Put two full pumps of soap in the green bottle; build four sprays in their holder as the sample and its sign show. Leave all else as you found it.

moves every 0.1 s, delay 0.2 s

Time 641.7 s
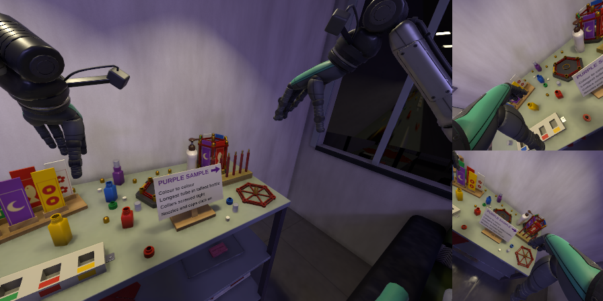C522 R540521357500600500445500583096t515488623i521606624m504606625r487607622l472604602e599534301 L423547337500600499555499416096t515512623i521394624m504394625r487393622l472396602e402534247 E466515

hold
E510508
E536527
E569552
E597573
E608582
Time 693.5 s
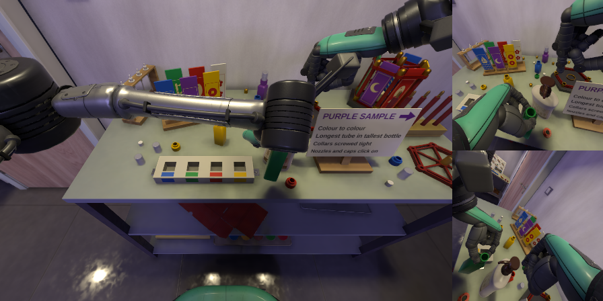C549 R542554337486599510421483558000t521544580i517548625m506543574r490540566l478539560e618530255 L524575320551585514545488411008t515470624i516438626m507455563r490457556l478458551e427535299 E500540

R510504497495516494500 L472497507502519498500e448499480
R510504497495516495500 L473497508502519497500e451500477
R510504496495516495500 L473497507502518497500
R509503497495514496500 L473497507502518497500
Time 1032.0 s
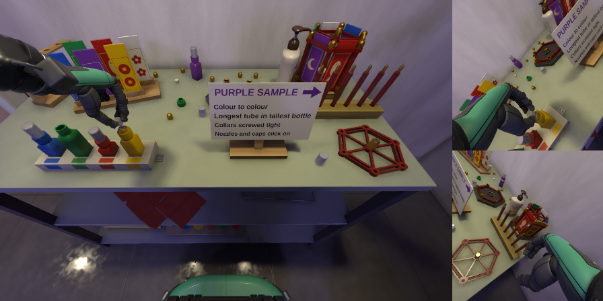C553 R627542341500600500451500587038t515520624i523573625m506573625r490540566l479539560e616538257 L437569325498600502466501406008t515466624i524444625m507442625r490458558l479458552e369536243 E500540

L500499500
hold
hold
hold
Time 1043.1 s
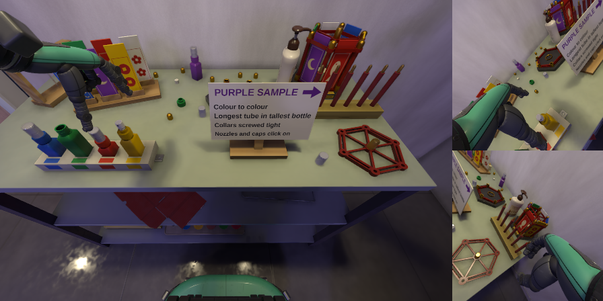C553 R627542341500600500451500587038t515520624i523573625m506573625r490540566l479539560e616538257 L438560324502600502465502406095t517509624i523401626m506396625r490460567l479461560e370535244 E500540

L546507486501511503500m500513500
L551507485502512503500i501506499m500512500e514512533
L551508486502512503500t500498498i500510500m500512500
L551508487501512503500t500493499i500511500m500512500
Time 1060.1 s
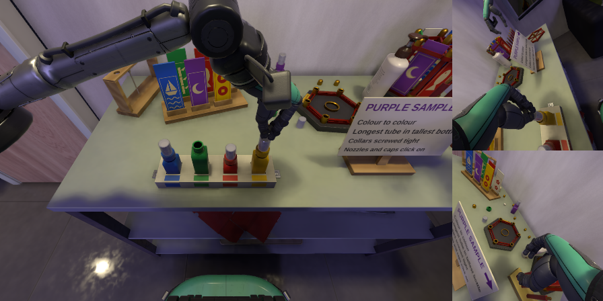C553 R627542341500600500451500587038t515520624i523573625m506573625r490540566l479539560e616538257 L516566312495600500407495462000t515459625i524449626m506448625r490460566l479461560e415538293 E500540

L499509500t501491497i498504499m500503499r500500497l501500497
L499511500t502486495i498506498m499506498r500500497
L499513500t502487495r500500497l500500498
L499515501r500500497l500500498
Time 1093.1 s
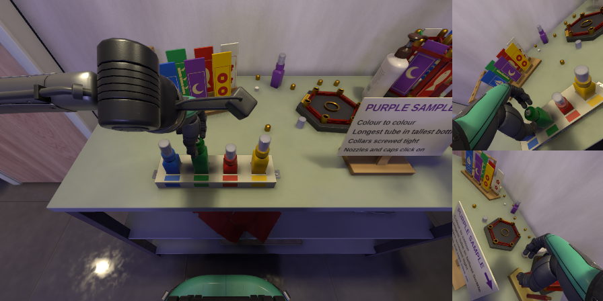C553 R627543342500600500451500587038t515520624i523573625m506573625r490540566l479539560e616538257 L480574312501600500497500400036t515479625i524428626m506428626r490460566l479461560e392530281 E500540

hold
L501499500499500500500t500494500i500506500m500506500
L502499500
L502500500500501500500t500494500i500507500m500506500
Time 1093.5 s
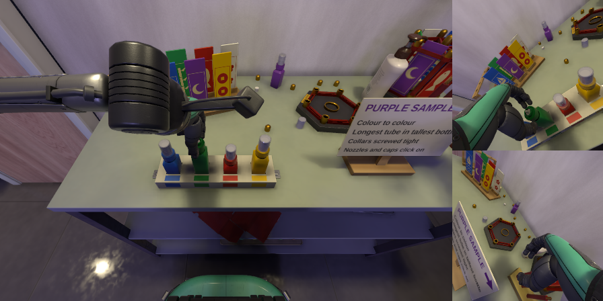C553 R627543342500600500451500587038t515520624i523573625m506573625r490540566l479539560e616538257 L481574312500600500500500400034t515478625i524429626m506429626r490460566l479461560e395529282 E500540

L501500500500503500500t500495500i500507500m500506500
L500500499500504500500t501500500i500502500m500506500
L499500499500506500500t500498499i500503499m500501499
L499500499500516500500t501490497i499505498m500503498r500500499l500500499
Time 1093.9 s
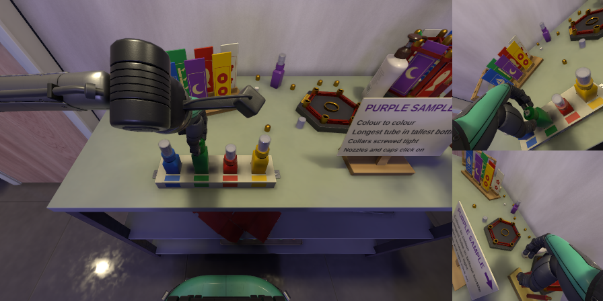C553 R627543342500600500451500587038t515520624i523573625m506573625r490540566l479539560e616538257 L481574312500600500497500400024t515474625i524435626m506436626r490460566l479461560e395530282 E500540

L500500499500528500500t501481495i499508498m500505497r500500497l500500497
L499500499500540500500t502477493i498511497m499509496
L499500499500547500500r500500497
L499500500500550499500t501480494i498512496r500500497l501499498e481502477
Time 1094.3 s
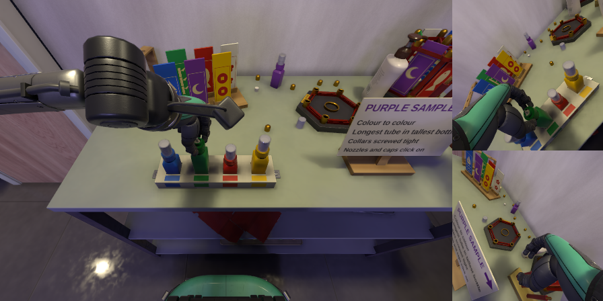C553 R627543342500600500451500587038t515520624i523573625m506573625r490540566l479539560e616538257 L481574312499600499459499409021t515472624i524436626m506436625r490460564l479461557e387531275 E500540

L499499500500550499500l501499498
L499499500500549499500r500500497l501499498
L499500501500549500500r500500497l500500498
L500500501500550500500
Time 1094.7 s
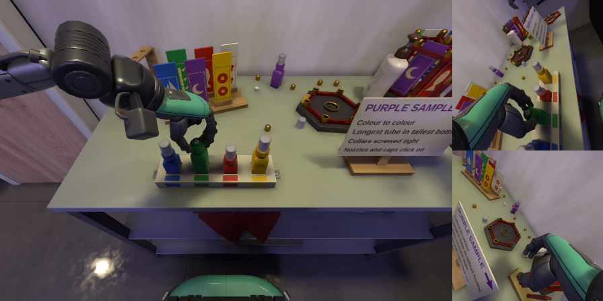C553 R627543342500600500451500587038t515520624i523573625m506573625r490540566l479539560e616538257 L481574311499600499409499459021t515472624i524436626m505436625r490460561l479460555e382533269 E500540

L500500500500551500500t500480494r500499497l500500498
L499500500500552500500
L499500500500552500500e531504529
L500500500500552500500r499499499l500499499
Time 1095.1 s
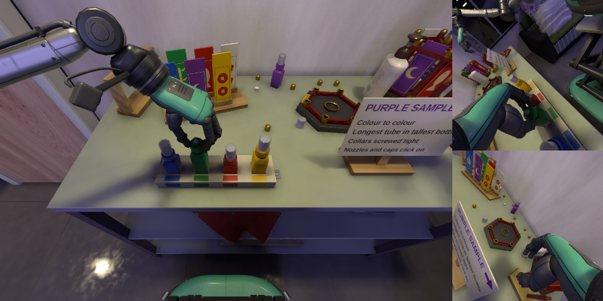C553 R627543342500600500451500587038t515520624i523573625m506573625r490540566l479539560e616538257 L481574312499600500403499522021t515472624i524436626m505436625r491460558l479460553e387536275 E500540

L500500501500551500500
L500500501500544500500e535499522
L500500500500534501500r500498499l500499499
L500500499500520501500
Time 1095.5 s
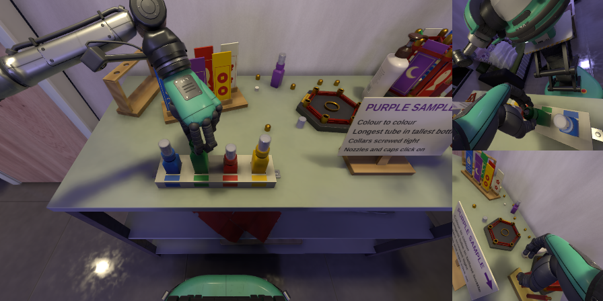C553 R627543342500600500451500587038t515520624i523573625m506573625r490540566l479539560e616538257 L480574312501600499450501586021t515472624i524436626m505436625r490459557l478459552e404538289 E500540

hold
hold
L499500500501500500500
hold
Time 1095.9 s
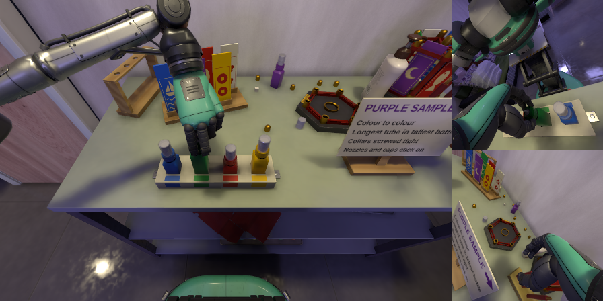C553 R627543342500600500451500587038t515520624i523573625m506573625r490540566l479539560e616538257 L481574312500600499466501594021t515472624i524436626m505436625r490457556l478458551e409538291 E500540

Lt500488497i499507498m500505498
L500500500500498500500t500498500i500501500m500501500
L500500500500496500500t500501500i500499500m500499500
L500500500500496500500t500501500i500498500m500498500
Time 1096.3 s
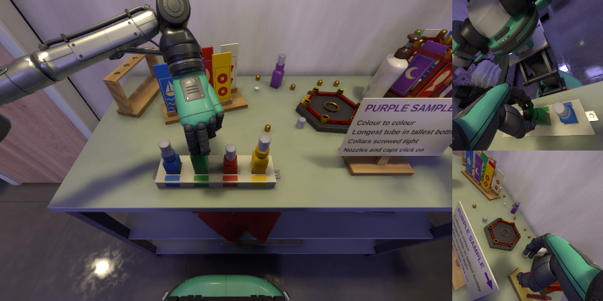C553 R627543342500600500451500587038t515520624i523573625m506573625r490540566l479539560e616538257 L480574312500600499465501594022t514473624i524436626m505436625r490457556l478458551e408538291 E500540

L500500500500492500500t500501500i500498500m500498500
L500500500500481500500t500502500i500497500m500498500
L499500500500468500500t501506500i500493500m500494500r500502502l500501502e475499486
L499499500500457500500t501505500i500495500r500501504l500501503
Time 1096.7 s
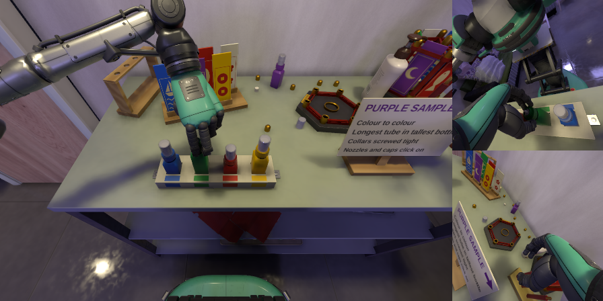C553 R627543342500600500451500587038t515520624i523573625m506573625r490540566l479539560e616538257 L481574312500600499451500587026t514475625i524433626m505433625r490457556l478458551e405538289 E500540

L499499500500451500500t501502500m501496500r500503505l501502505
L499499499500449499500r500501506l500501503e464494470
L500499499500449499500l501502504
L500499499500449500500r500500504
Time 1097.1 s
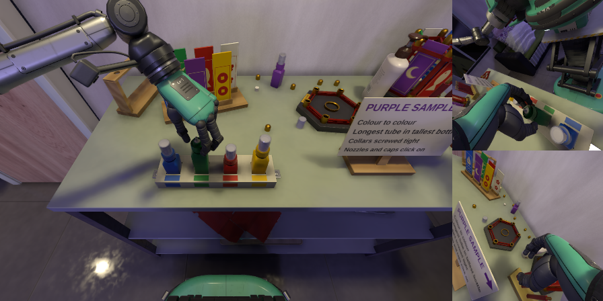C553 R627542342500600500451500587038t515520624i523573625m506573625r490540566l479539560e616538257 L480574312499600499407499537035t515479625i524428626m506428625r490460561l478460555e391537279 E500540

L500499499501449500500l501501503
L500499499501450499500r500500502
L501499499500451499500
L501500499500451499500l500500501e501490501
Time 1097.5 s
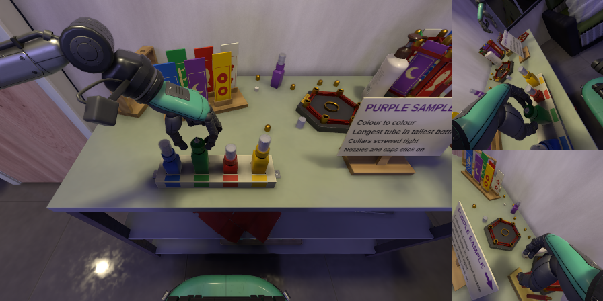C553 R627543342500600500451500587038t515520624i523573625m506573625r490540566l479539560e616538257 L480574312499600499407499463035t515478625i524428626m506428625r490460565l479461559e382533269 E500540

L501499500500451500500
L501499500500450500500
L500500501500450500500
L500500501500458500500
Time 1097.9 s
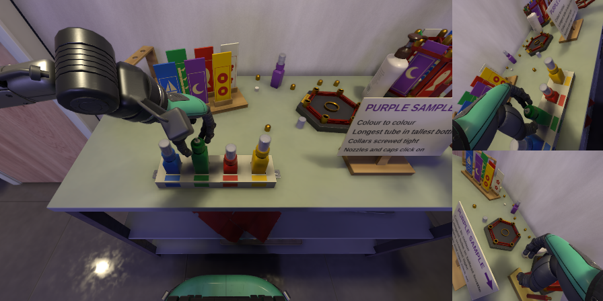C553 R627543342500600500451500587038t515520624i523573625m506573625r490540566l479539560e616538257 L480574312500600499446499416035t515478625i524428626m506428625r490460566l479461559e383530271 E500540

L500499500500469501500e525494523
L500500500500483501500
hold
hold
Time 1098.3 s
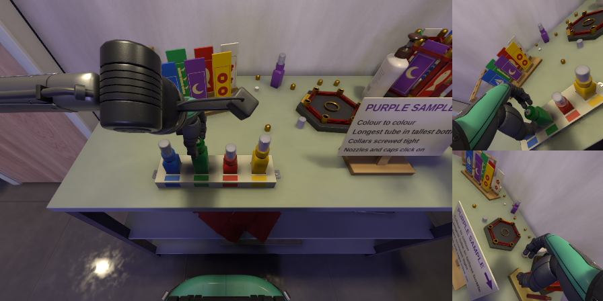C553 R627543342500600500451500587038t515520624i523573625m506573625r490540566l479539560e616538257 L480574312500600500499500400035t515478625i524428626m506428625r490460566l479461560e394528282 E500540

hold
hold
Lt500499500i500502500
L502499500t500494500i500507500m500505500
L503499500
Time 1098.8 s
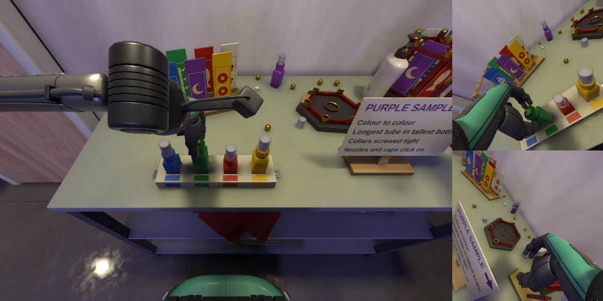C553 R627543342500600500451500587038t515520624i523573625m506573625r490540566l479539560e616538257 L480574312500600500500500400035t515478625i524428626m506428625r490460566l479461560e394529282 E500540

L502499500500502500500t500495500i500507500m500505500
L501500500500503500500i499507500m500505500
L500500500500504500500t500500499i499502499m500505500
L499500500500506500500m500505500
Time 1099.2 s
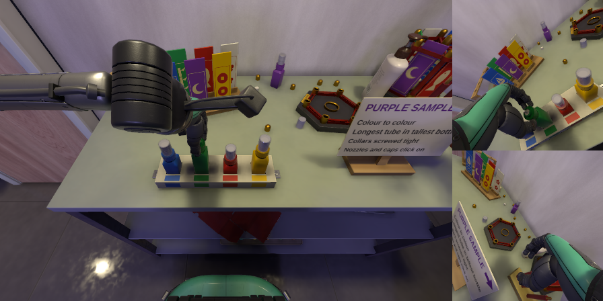C553 R627543342500600500451500587038t515520624i523573625m506573625r490540566l479539560e616538257 L481574312500600500498499400025t515474625i524435626m506433625r490460566l479461560e395529282 E500540

L499500499500516500500t500493498i500505498m500501499
L500500499500528500500t501484497i499509498m500503498r500500498l500499498
L500500499500540500500t501481496i499511498m500504498r500500497l501500497
L499500499500547500500m500506498e474502472
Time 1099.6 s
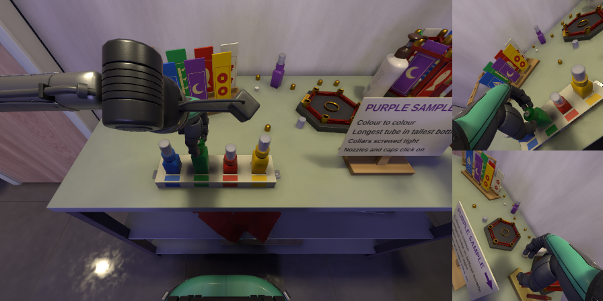C553 R627543342500600500451500587038t515520624i523573625m506573625r490540566l479539560e616538257 L481574312500600499486499401024t515475624i524436625m506436625r490460566l479461560e392529280 E500540

L499500500500549500500t501482495i498511497m499507497r500500497l501499497
L499500500500549500500t501479494i498513496m499509497r500500497l501500498
L499500500500549499500l500500498
L499500500500549499500r500500497l500500498
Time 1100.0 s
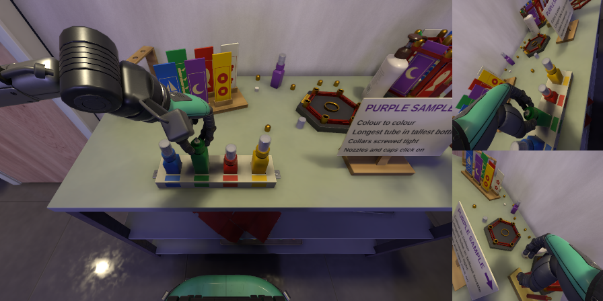C553 R627543342500600500451500587038t515520624i523573625m506573625r490540566l479539560e616538257 L481574312498600499423498436021t516472624i524437626m506436625r490460562l479460556e382531270 E500540

L499500500500550500500i497513496l500500498
L499500500499551500500
L499500501499552500500m500508496r500499498l500499498e526506527
L500501501500552500500
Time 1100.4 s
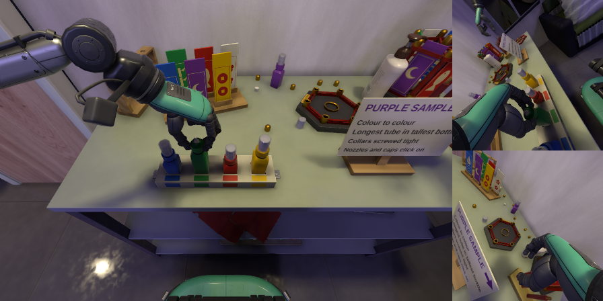C553 R627543342500600500451500587038t515520624i523573625m506573625r490540566l479539560e616538257 L481574312499600500400499504021t516472625i525437626m506436625r491460559l479460553e387535275 E500540

L500501500500552500500
L500500500500551500500r499499499l500499499e538501527
L500500501500538501500
L500500500501521501500
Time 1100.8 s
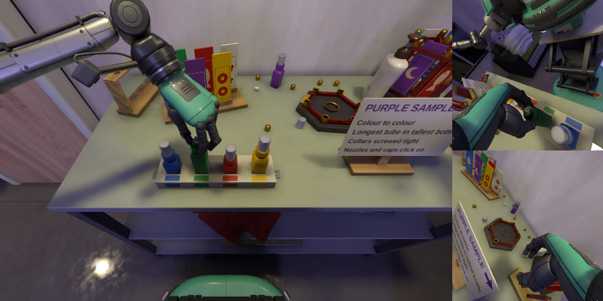C553 R627543342500600500451500587038t515520624i523573625m506573625r490540566l479539560e616538257 L481574312500600499430501572021t516472625i524437626m506436625r491459557l479459552e401537287 E500540

L500500500501512500500t500480494r500499499
L499500500500510500500
L500500500500509501500
L500500500500508501500
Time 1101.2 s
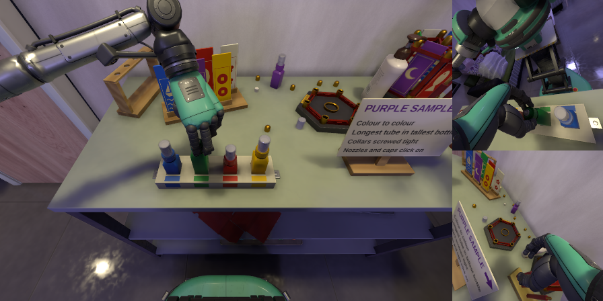C552 R627543342500600500451500587038t515520624i523573625m506573625r490540566l479539560e616538257 L481574312500600500455500589021t515472625i524437626m506436625r490458557l478459551e406537290 E500540

L500500500500506500500
hold
hold
L500500500501498500500t501483495i498511497m500507498r500499500
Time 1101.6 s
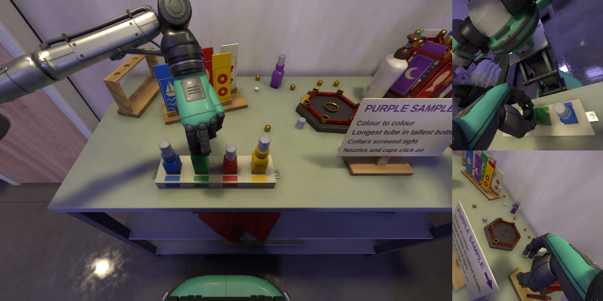C552 R627543342500600500451500587038t515520624i523573625m506573625r490540566l479539560e616538257 L481574312500600499466501594021t515472624i524437626m506436625r490458556l478459551e409537291 E500540

L500500500501497500500t500493498i499505499m500503499
L500500500500496500500t500501500i500499500m500499500r500501500
L500500500500494500500t500501500r500501500
L499500500500484500500t500501500i500498500m500498500
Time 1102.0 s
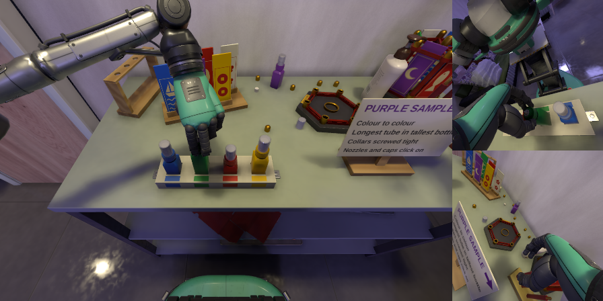C552 R627543342500600500451500587038t515520624i523573625m506573625r490540566l479539560e616538257 L481574312500600500464500593021t515472624i524437626m506436625r490457556l478459551e408537291 E500540

L499500500500472500500t500502500i500498500m500498500e477498488
L499500500500461500500t501504500i500495500m500496500
L499500500501453500500t501505500i499491499m500492500r500502503l501502502
L500499499501449499500t501503500i500494499m500494500r500501506l500502505e463496470
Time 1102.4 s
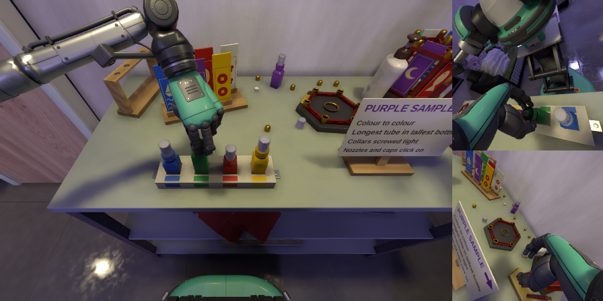C553 R627543342500600500451500587038t515520624i523573625m506573625r490540566l479539560e616538257 L481574312499600500437500578027t514475625i524434626m506433625r490458556l478459551e400537286 E500540

L500499499500448499500t500501500i500497499m500498500r500501505l500501504
L500498499500448499500r500500503l500501503
L500500499500449499500r500500502l500500502
L500499499501450499500r500500502e484488480
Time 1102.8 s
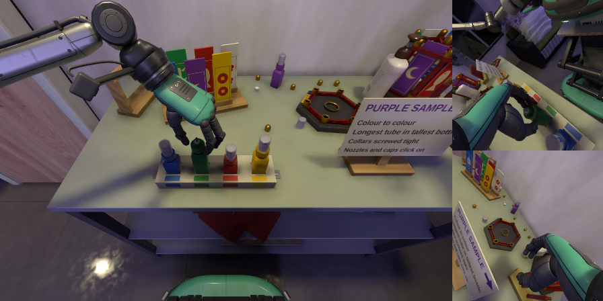C552 R627543342500600500451500587038t515520624i523573625m506573625r490540566l479539560e616538257 L481575312499600499401499514037t515479625i524427625m506427625r490460562l478460555e386535274 E500540

L500499499501451499500r500500502l501500502
L501499499500451499500r500500502l501500502
L501500500500451500500r500500502
L501500500500450500500r500500502l500500502e516493520
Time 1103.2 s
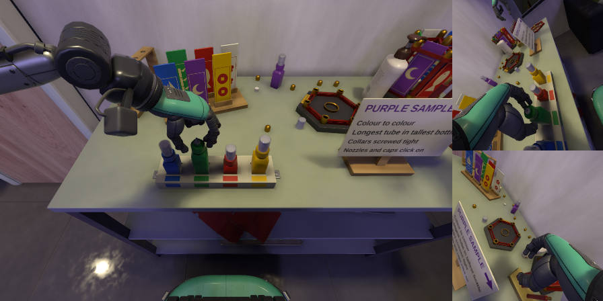C552 R627543342500600500451500587038t515520624i523573625m506573625r490540566l479539560e616538257 L480575312499600500417499444036t515479625i524427625m506428625r490460564l479461558e381531269 E500540

L500499501500449500500
L500499501500455500500
L500499500500465500500
L500500500500479501500e518495516
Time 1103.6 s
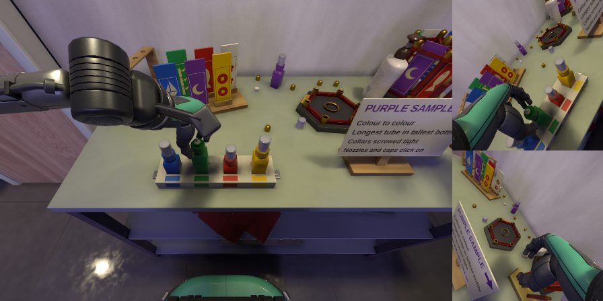C552 R627543342500600500451500587038t515520624i523573625m506573625r490540566l479539560e616538257 L481575312500600499475500403036t515479625i524427625m506428625r490460566l479461560e390529278 E500540

L500500500
hold
hold
hold
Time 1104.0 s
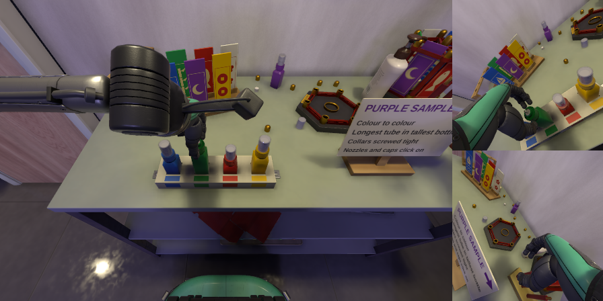C552 R627543342500600500451500587038t515520624i523573625m506573625r490540566l479539560e616538257 L481574312500600500500500400036t515479625i524427625m506428625r490460566l479461560e395528282 E500540

L501500500500500500500t500498500i500501500m501501500
Lt500494500i500504500m501504500
L501500500500501500500m500505500
L500500500500503500500t500495500i500504500m500505500
L500500500500504500500t500495500i500504500m500505500
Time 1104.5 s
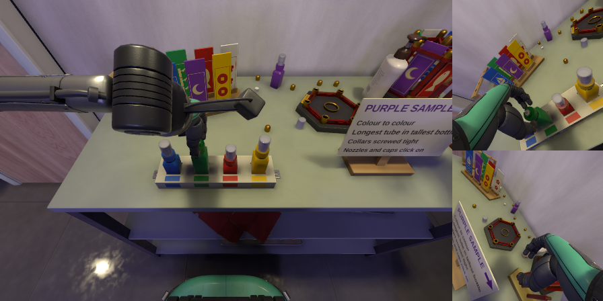C552 R627543342500600500451500587038t515520624i523573625m506573625r490540566l479539560e616538257 L481575312500600500499500400029t515474625i524430625m507431625r490460566l479461560e395528283 E500540

L500500500500506500500t500495500i500504500m500505500
L500500499500516500500t500500499i500505500m500499500
L500500499500529500500t500494498i499502499m500502499
L499500499500540500500t501483495i499505498m500507497r500500498l500500498
